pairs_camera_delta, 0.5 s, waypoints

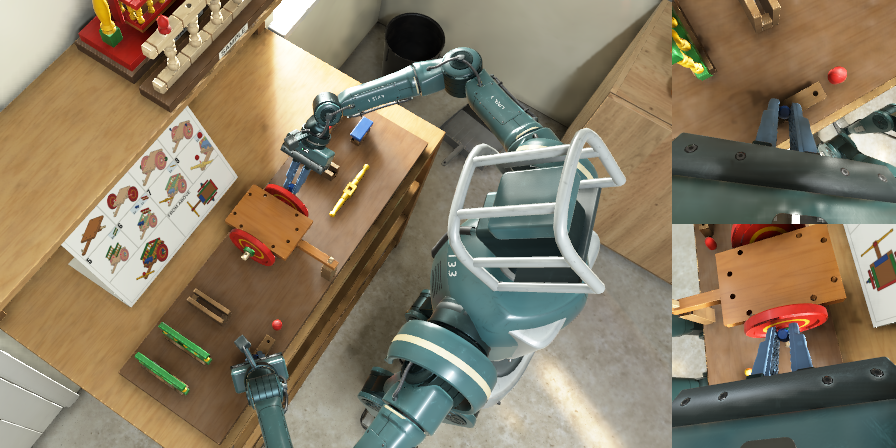R -102 -90 1566, -40 78 49, -83 -53 16, 14. L -179 298 1479, -21 -12 97, 95 -24 18, 14. Base. Camera 1547, 7 -40 -92

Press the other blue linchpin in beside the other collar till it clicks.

R: grip=-13 | L: position x=+0 y=-13 z=-21 rotation rx=-0.1 ry=+0.7 rz=+1.5 grip=-14 | base forward=+0 left=+0 turn_left=+0.0
